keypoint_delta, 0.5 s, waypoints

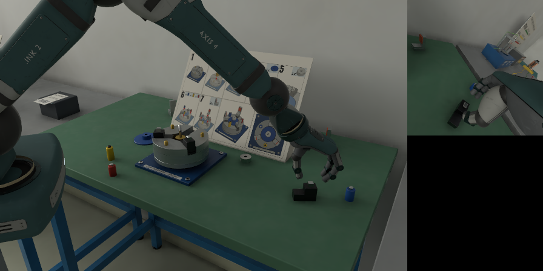R 235 432 681, 1 99 15, 100 0 -7, 41, tips 15 19 124, 23 75 125, 6 75 126. Base. Camera 505, -1 43 90, 100 3 0

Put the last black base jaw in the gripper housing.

R501533505511501499487501501t500506500i500494500m500492500
